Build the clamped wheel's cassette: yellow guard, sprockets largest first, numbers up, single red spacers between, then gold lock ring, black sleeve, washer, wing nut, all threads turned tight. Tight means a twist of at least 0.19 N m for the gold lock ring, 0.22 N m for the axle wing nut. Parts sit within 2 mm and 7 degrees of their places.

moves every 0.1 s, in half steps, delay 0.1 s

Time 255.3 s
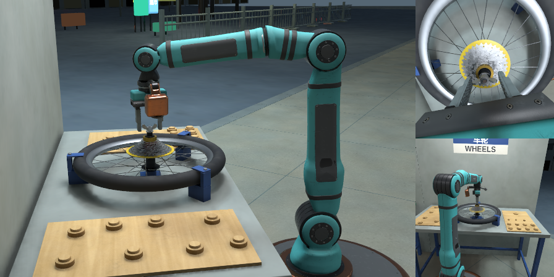C517 R453609638500600500590500543058

R503498501500358500500
R502498499500364500500
R502498499500402500500
R502498499500444500460
R502496499502480499460
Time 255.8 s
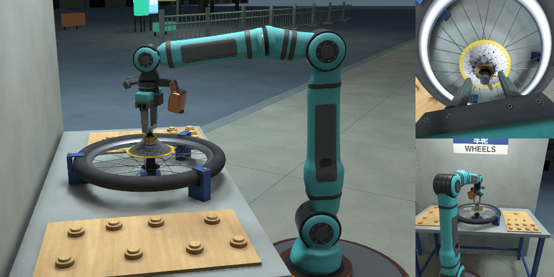C517 R453609638500600499525501597058

R502498499502504499460
R502498499500546500480
R502498499500588500500
R502498499500620500500
R502498499500636500500
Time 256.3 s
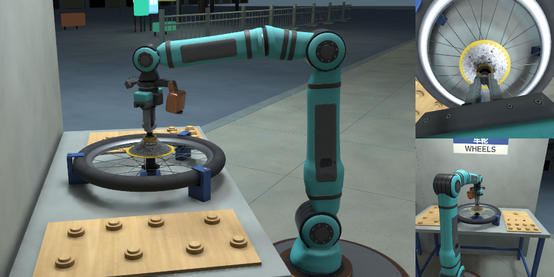C517 R453609638500600500546500589017

R502498499500640500500
R502498499500642500500
R502498499500642500500
R504498499500644500500
R504498499500644500500
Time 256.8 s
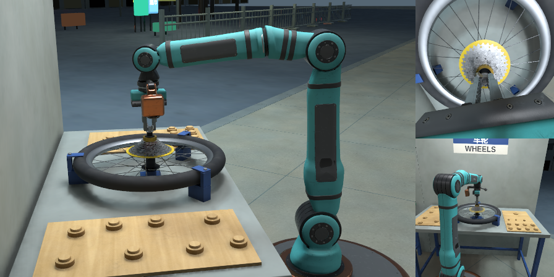C517 R453609638500600500599500513017

R504498499500644500500
R504498499500642500500
R504498499500642500500
R504498499502642499500
R504498499502644499500
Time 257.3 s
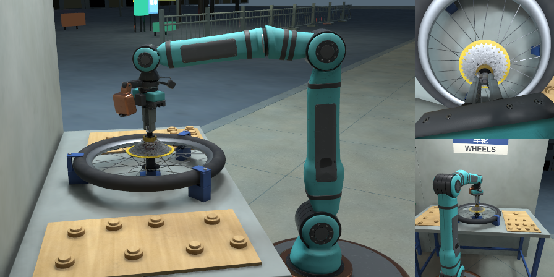C517 R453609638500600500566500424017

R504498499502644499500
R504498499500644500500
R504498499500642500500
R504498499500642500500
R504498499500642500500
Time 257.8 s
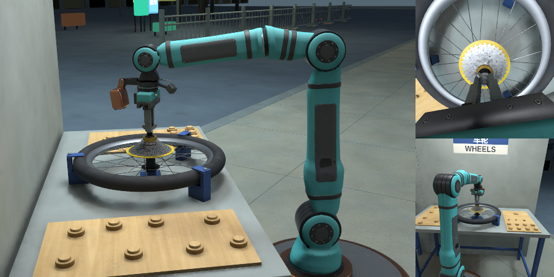C517 R453609638500600500473500404017

R504498499502644499500
R504498499502644499500
R504498499502644499500
R504498499500642500500
R504498499500642500500
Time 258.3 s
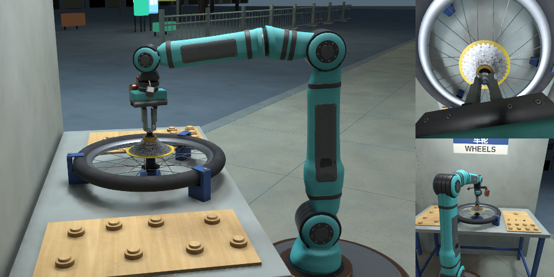C517 R453609638500600500405500469017

R504498499500642500500
R504498499500644500500
R504498499500644500500
R504498499500644500500
R504498499500642500500
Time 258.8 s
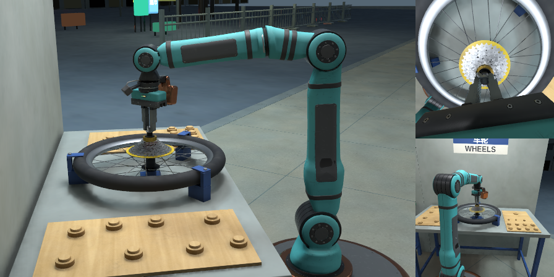C517 R453609638500600500421500562017

R504498499500636500500
R504498499500600500500
hold
hold
hold
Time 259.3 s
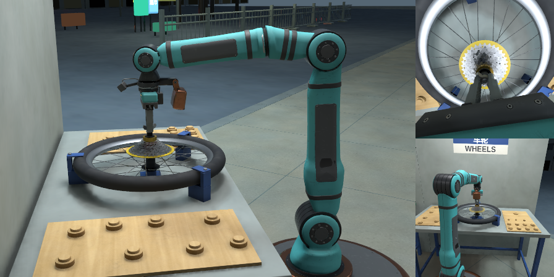C517 R453609638500600500482500598017

hold
hold
R504498499500498500540
R504498499500488500540
R502498499499452498536
R502498499499412498500
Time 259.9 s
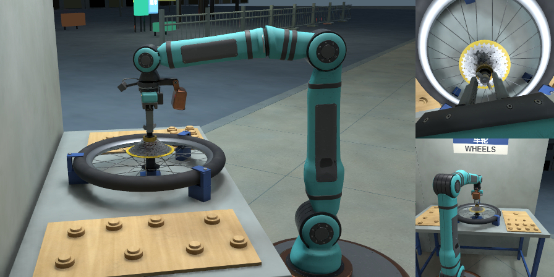C517 R453609638500600500482500598044

R500498500500380500500
R502496499500364500500
R502496499500360500500
R502498499500358500500
R502498499500358500500
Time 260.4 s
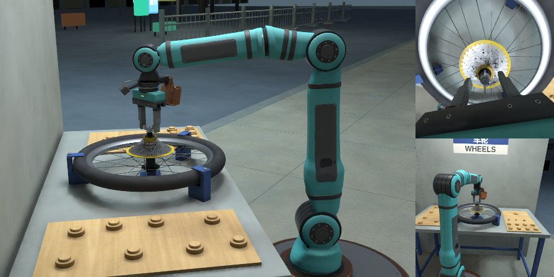C517 R453609638500600500420500560058

R504498499500356500500
R504498499500356500500
R502498499500356500500
R502498499498358501500
R502496499498358501500
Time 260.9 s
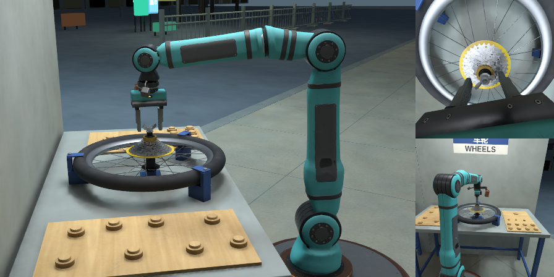C517 R453610638500600500406501467058

R502496499498358501500
R503496501501358502500
R503498501501358502500
R502498499500358500500
R502498499500358500500
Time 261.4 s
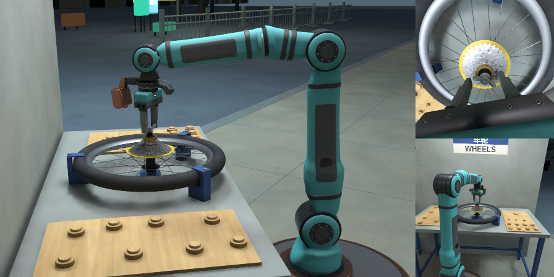C517 R453609638500600500475500403058

R502498499500356500500
R502498499500356500500
R504498499500364500500
R502498499500402500500
R502498499500444500460
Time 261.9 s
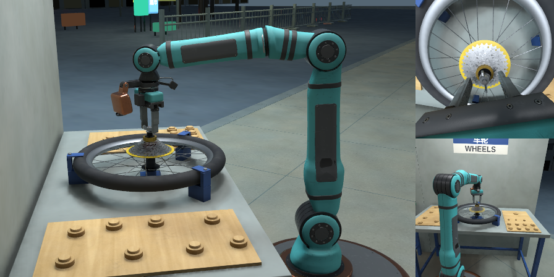C517 R453609638500600501566501425058

R502498499500480500460
R502498499500504500463
R502498499498546501500
R504498499498588501500
R504498499500620500500
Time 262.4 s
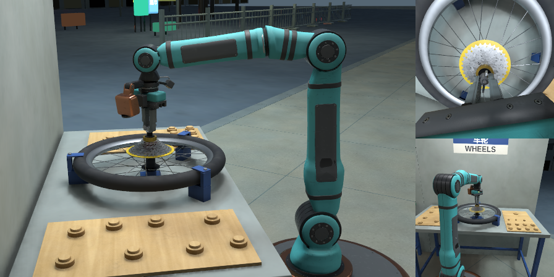C517 R453610638500600500579501438017

R504498499500636500500
R504498499500642500500
R504498499500644500500
R504498499500644500500
R504498499500644500500
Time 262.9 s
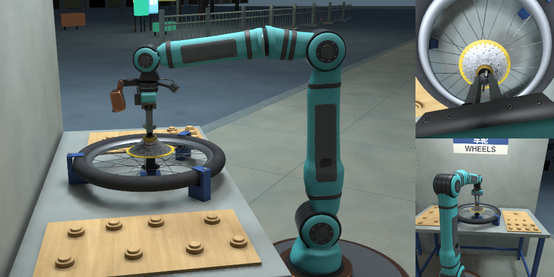C517 R453610638500600500502500400017

R504498499500642500500
R504498499500642500500
R504498499500644500500
R504498499500644500500
R504498499500644500500
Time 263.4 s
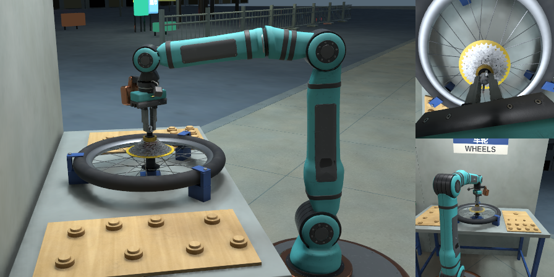C517 R453610638500600500418500442017

R504498499500644500500
R504498499500644500500
R504498499500644500500
R504498499500644500500
R504498499500644500500
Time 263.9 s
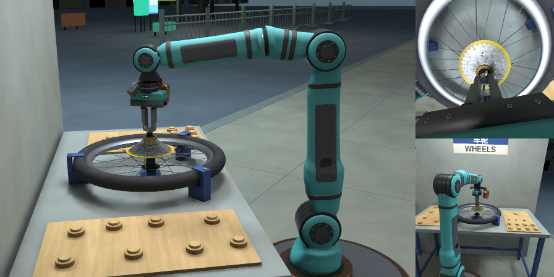C517 R453610638500600500407500536017

R504498499500642500500
R504498499500636500500
R504498499500600500500
hold
R502496499500524500500
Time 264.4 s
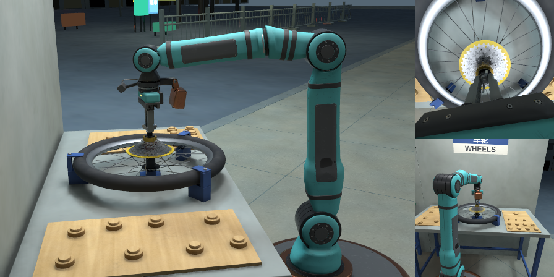C517 R453610638500600500473500596017

hold
hold
hold
R504496499500498500540
R504496499500490500540
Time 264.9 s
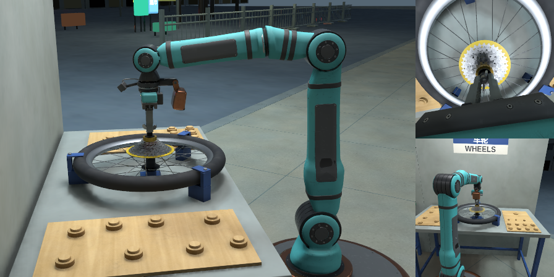C517 R453610638500600500483500599017

R502498499500454500527
R502498499500412500500
R502498499500380500500
R502498499500364500500
R502498499500360500500
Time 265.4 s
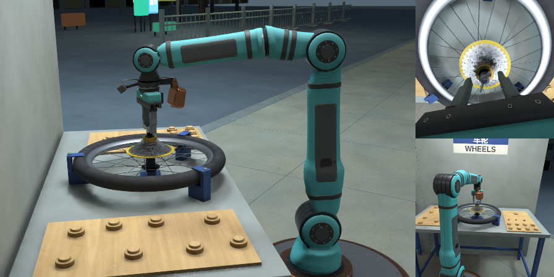C517 R453610638500600500448500586058

R502498499500358500500
R502498499500358500500
R502498499500356500500
R502498499500356500500
R502498499500356500500
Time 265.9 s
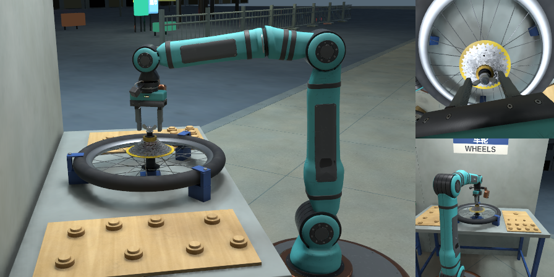C517 R453610638500600500400500506058

R504496499501358502500
R504496499501358502500
R504496501498358501500
R503498501500358500500
R502498499500358500500
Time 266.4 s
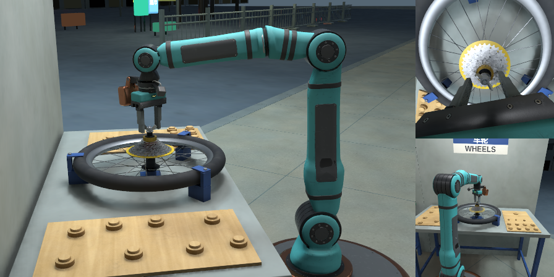C517 R453609638500600500440500420058

R502498499500358500500
R502498499500358500500
R502498499500358500500
R502498499498356501500
R502498499498356501500
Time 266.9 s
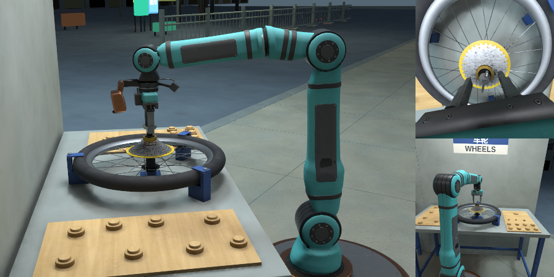C517 R453610638500600501533501405058

R502498499500358500500
R502498499500358500500
R502498499500358500500
R503498501499358498500
R503498501499358498500
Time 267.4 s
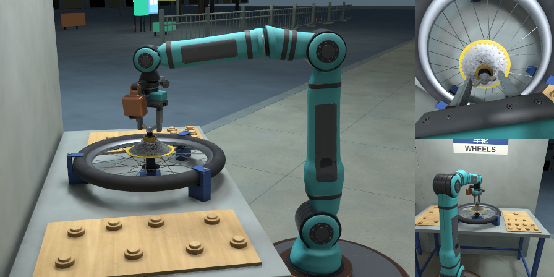C517 R453610638500600500597500475058

R502498499500358500500
R502496499500356500500
R502496499500364500500
R502496499500400500500
R502498499500444500460
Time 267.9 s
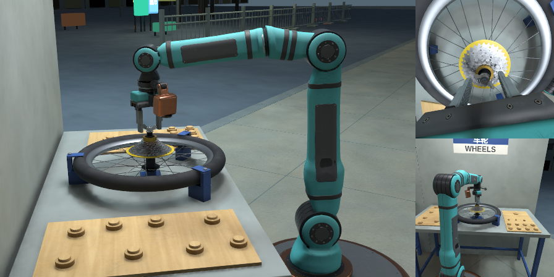C517 R453610638500600500575500566058

R502498499500480500460
R502498499500504500460
R502498499500544500474
R502498499500586500500
R502498499500618500500
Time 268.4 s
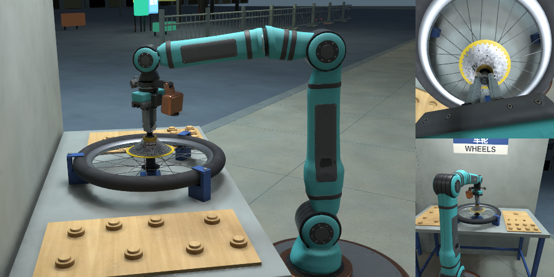C517 R453610638500600500562500579017

R502498499500634500500
R502498499500638500500
R502498499500640500500
R502498499500640500500
R502498499500640500500
